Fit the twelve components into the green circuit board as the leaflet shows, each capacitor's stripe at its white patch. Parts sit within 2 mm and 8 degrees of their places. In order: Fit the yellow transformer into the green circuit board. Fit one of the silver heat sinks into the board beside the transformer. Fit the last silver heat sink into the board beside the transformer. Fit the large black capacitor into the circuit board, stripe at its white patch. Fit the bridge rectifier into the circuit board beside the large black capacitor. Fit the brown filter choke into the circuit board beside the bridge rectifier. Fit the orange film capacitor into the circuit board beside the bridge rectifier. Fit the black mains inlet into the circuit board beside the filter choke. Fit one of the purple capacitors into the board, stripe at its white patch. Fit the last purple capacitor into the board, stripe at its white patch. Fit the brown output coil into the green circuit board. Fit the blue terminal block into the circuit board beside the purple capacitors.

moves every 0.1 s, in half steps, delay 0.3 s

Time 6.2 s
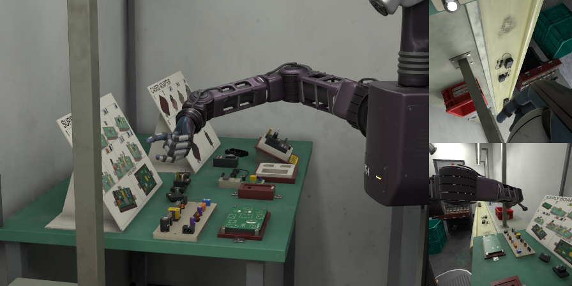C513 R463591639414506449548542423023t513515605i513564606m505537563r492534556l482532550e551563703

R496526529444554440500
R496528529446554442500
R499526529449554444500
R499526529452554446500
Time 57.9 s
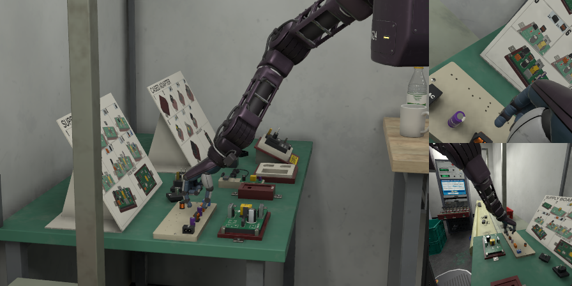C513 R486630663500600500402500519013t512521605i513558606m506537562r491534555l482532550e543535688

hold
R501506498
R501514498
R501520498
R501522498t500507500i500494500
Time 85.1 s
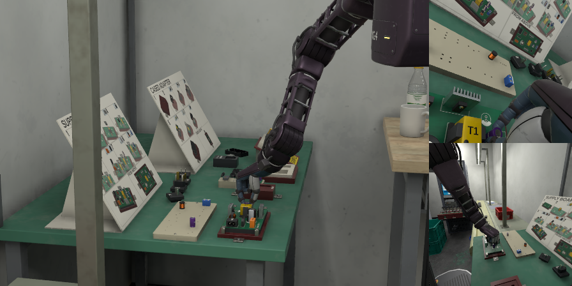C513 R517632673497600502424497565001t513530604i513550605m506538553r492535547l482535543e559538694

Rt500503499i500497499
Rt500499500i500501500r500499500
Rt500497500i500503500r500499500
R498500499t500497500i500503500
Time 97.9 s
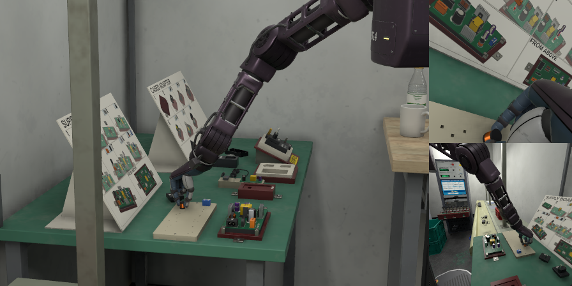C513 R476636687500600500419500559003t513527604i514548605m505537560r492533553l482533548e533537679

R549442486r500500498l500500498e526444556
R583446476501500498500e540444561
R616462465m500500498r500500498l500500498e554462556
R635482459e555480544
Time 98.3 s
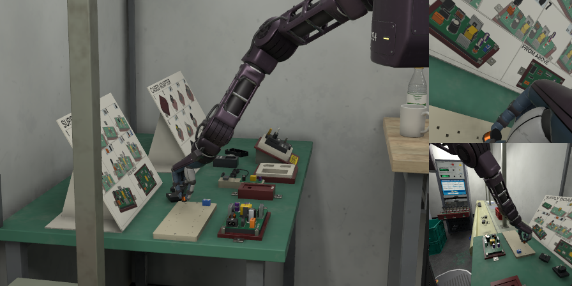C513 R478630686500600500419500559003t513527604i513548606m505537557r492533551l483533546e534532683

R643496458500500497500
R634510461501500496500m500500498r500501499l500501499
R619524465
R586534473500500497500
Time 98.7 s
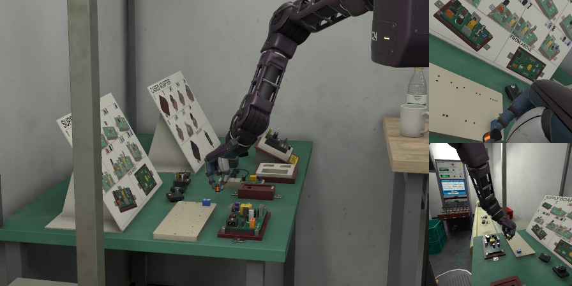C513 R502623680501600501419500559003t513527604i513548606m505537555r492533549l482533544e544524695

R546542484
R515536493r500501499l500501499
hold
hold
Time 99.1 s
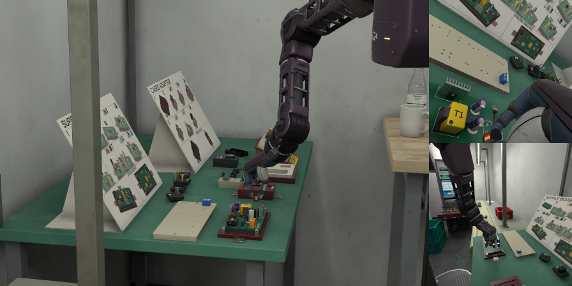C513 R523628674503600501419501559003t513527604i513548606m506537553r492534548l482534544e550527696

R501500498
Rr499501499
hold
R502500497500500503500
R502502497503500507500
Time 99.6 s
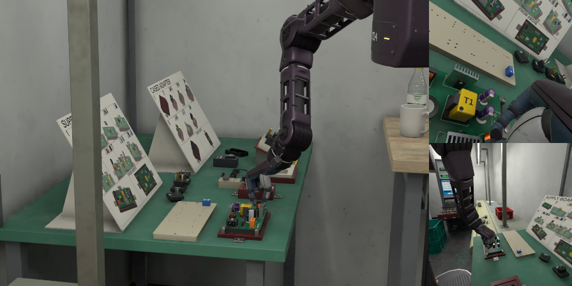C513 R524632674503600501419502559003t513527604i513548606m506537553r492535547l482535543e549531695

R502504497
R501504498e492502494
R500504497e493502495
R498504499e498504496
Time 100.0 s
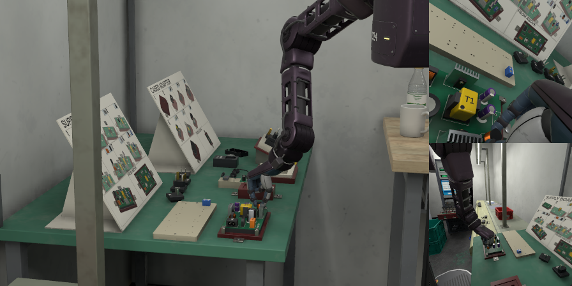C513 R524632674500600502419499559003t513527604i513548606m506537553r491536547l482535543e550532694

R500504500e501502498
hold
hold
R500502497
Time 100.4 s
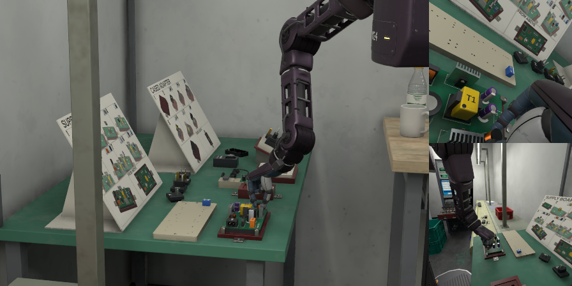C513 R524633674500600502419499559003t512527604i513548606m506537553r491536547l482535543e549532693

hold
hold
R501502498
R501504498t501506498i501494498
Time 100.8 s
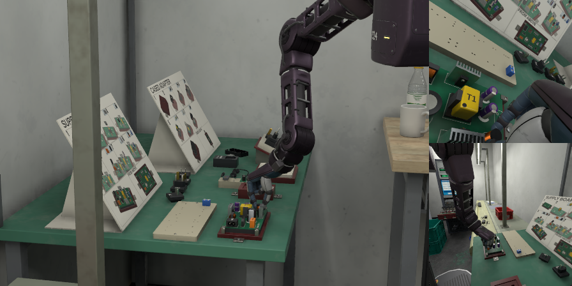C513 R524634674500600502419499559003t512527604i513548606m506537553r491536547l482535543e549533693

R502502497t499500500i500499500
Rt500498500i500502500
R502498497t500496500i500504500
Rt500496500
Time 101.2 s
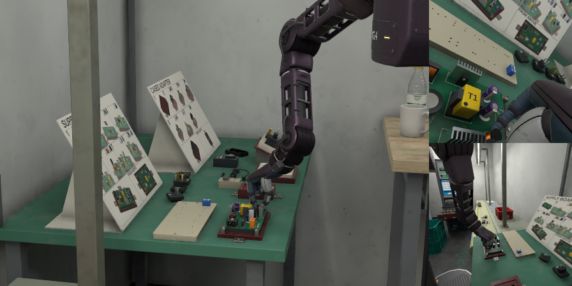C513 R524634674500600502419499559003t513527604i513549606m506537553r491536547l482535543e549533693

Rt500498500
Rt500501500i499503500m500500502r500500501l500499502
R501498498m500498503r500499503
R498484499t500501500m500499506r501497504l501498505
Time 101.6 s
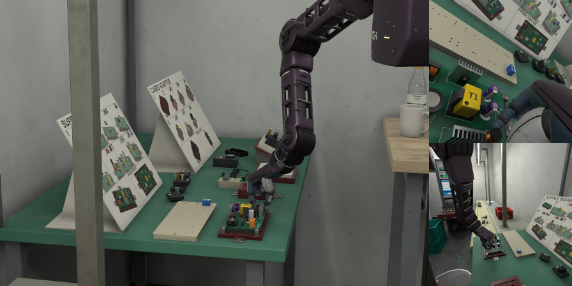C513 R525634674500600502419499559009t512523604i513552606m506537553r491536547l482535543e549533693

R494470501500498500500m500500503r500499505l500500503
R476464513500490500500m500500502l500500502
R456464527500482500500t500495500i500505499m500500502r500500502l500500501
R431474542499474502500t500494500r500500502l500500501
R411484552497466500500l500500501
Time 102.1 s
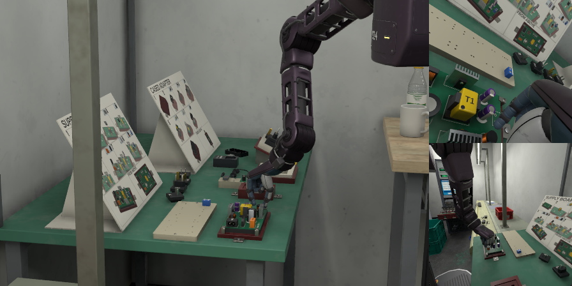C513 R524631674500600502419499559009t512524604i513555606m506536558r492533551l482533547e549531694

R405494557498464499500i500502500m500500502r500500502l501500501
R405500557498464499500l501500501e477492494
R416510548500468500500m500501502
R433520536499474502500l500500501
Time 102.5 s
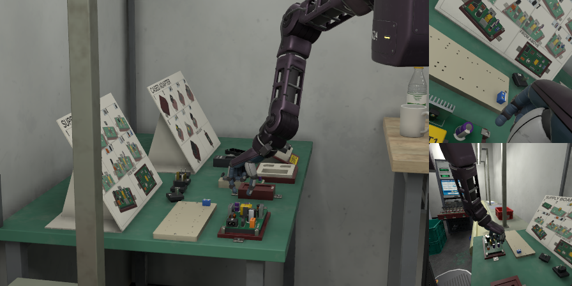C513 R511626682500600501410499544016t512519604i513560605m506536560r492534554l481533548e550523698

R462528522500484500500
R484530508
R497518500
R500506497
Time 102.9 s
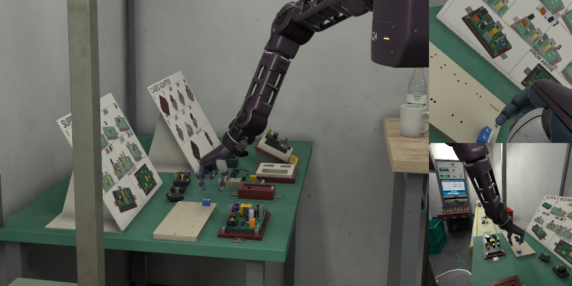C513 R493629692500600500402500521018t512518604i513560605m506537562r492534555l482533549e545527694

R501500498
hold
hold
R501504498
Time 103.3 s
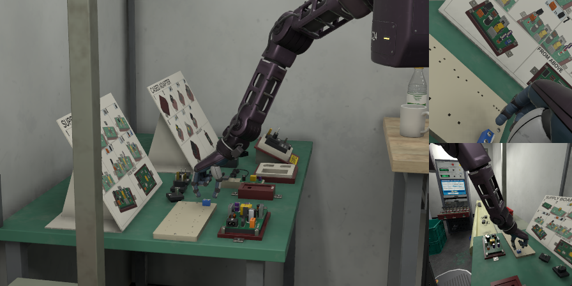C513 R492632693500600500402500519018t512518604i513560605m506537562r492534555l482533549e545529693

R501510498
R500516497
R501518496t500504500i500496500
R501514496
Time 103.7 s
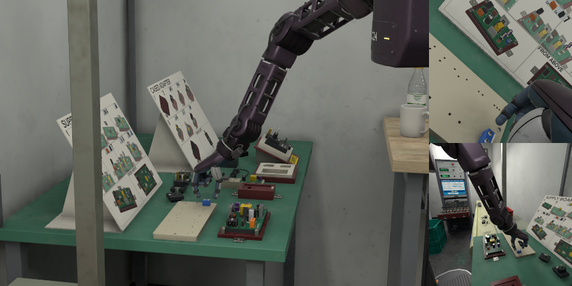C513 R492633693500600500402500520018t512518604i513560605m506537562r492534555l482533549e545530693

R501508498t500504500i500496500
Rt500504500i500496500
Ri500496500
Rt500503500i500496500
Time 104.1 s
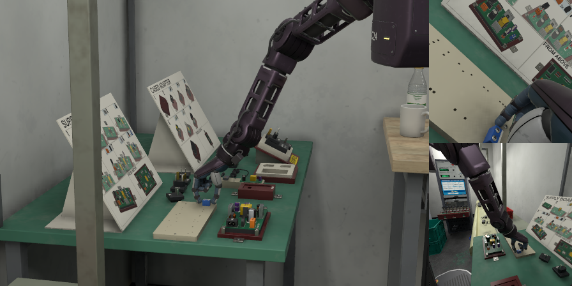C513 R492637693500600500402500520013t512521604i513557605m506537562r492534555l482533549e545533691

Rt500499500i500499500
Rt501504499i501495499m500500499
Rt501509497i501491497m500500497r500500498l500500498
Rt501512497i501489497l501500498
R502488497m500500497r500500497
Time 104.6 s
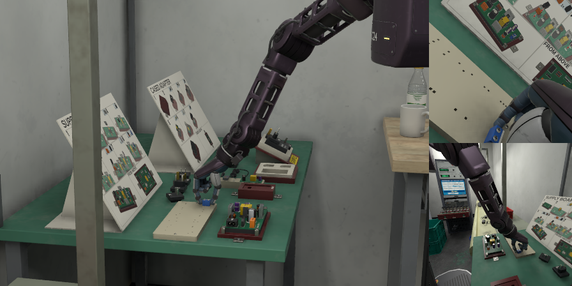C513 R491637693500600500402500520009t512524604i513554606m506537562r492534555l482533549e545534691

R506472495t501512497i502489497m500500497l501501498
R530464482t501511497r500500498l500500498
R568470463m500500497r500500498l500500498
R594480447499498502500r500500498l500500498e533470529
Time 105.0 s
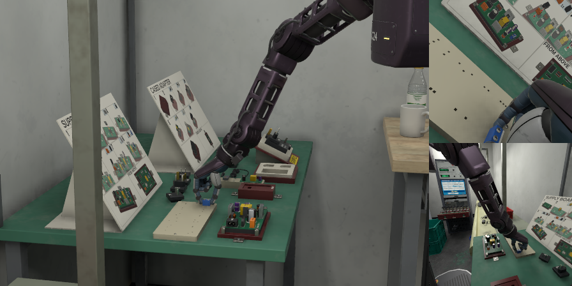C513 R492636693500600500402500520007t513525604i513553605m506537559r492534553l482533548e545533691

R604490441
R590502446m500500498r500500498l500500498
R564512462
R535514478
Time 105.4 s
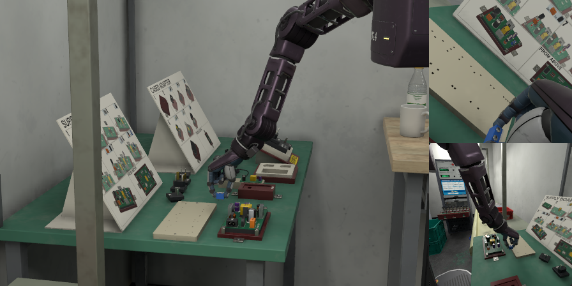C513 R506630686499600500402499519007t513525604i513553605m506537556r492534550l482534545e551525698

R514508490m500501498r500501499l500501499
hold
hold
R501502498500502503500
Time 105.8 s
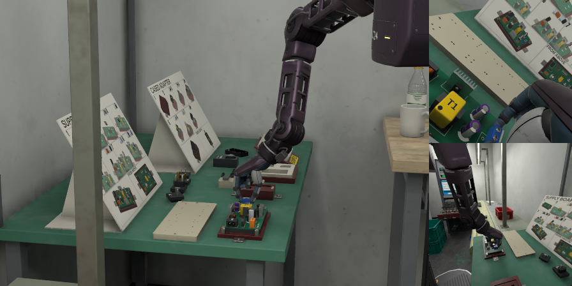C513 R517632679499600500402499519007t513525604i513553605m506537554r492533549l482534543e553527698

R501504498r500501499
R500504497
R500504497
R500504497
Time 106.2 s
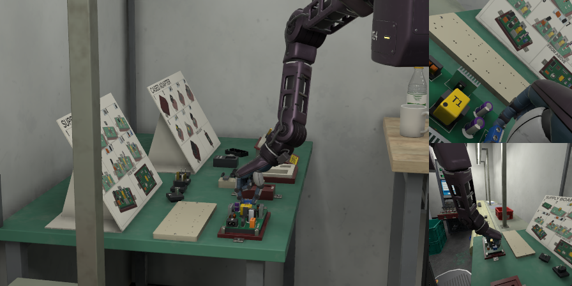C513 R518633679498600500402498520008t513525604i513553605m506538552r492535548l482535543e553528698

R501506498
hold
hold
hold
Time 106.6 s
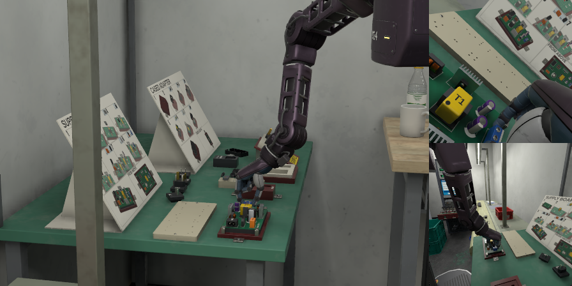C513 R518634679498600500402498520008t513525604i513553605m506538552r492535547l482535543e553529697

R500500497
R500502497t501508498i501491497r500501500
Rt500503499i500497499
R501500498t500499500i500501500r500499500
Rt500497500i500503500r500499500
Rt500497500i500503500
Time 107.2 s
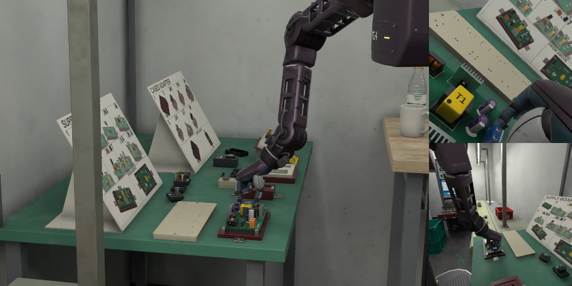C513 R518634679498600500402498520008t513525604i513553605m506538552r492536547l482535543e553529697

hold
Rt500499500i500502500m500499503r500500502l500500501
Rm500498506r500499503l500499502
Rm500498506l500498505
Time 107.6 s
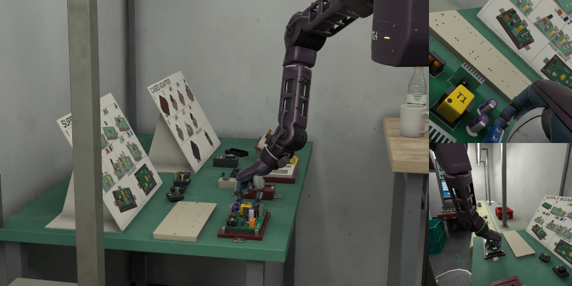C513 R518634679498600500402498520012t513522604i513556605m506538552r492535547l482535543e553529697

Rm499500506r500499505
Rl500500503
Rt500499500m500500502l501500501
Rm500500502r499500502l501500502
